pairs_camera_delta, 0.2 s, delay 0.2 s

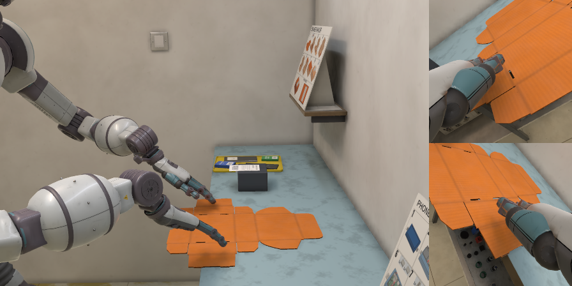R -86 298 1273, 2 98 21, 80 -14 58, 32, tips 72 128 91, 38 177 119, 6 183 132. L -128 214 1691, 0 97 24, -100 0 2, 31, tips 73 -128 92, 38 -177 119, 6 -181 135. Base. Camera 1388, -3 -97 -24

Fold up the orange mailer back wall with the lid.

R: position x=+92 y=+3 z=-12 rotation rx=+4.9 ry=-10.6 rz=-6.1 grip=+3 thumb thumb_x=+0 thumb_y=+0 thumb_z=+0 index index_x=+0 index_y=+0 index_z=+0 middle middle_x=+0 middle_y=+6 middle_z=-6 | L: position x=-54 y=+14 z=-55 rotation rx=+0.0 ry=-0.2 rz=+0.9 grip=+4 thumb thumb_x=+1 thumb_y=+0 thumb_z=+0 index index_x=+0 index_y=+1 index_z=+0 middle middle_x=+0 middle_y=-8 middle_z=-8 | base forward=+0 left=+0 turn_left=+0.0
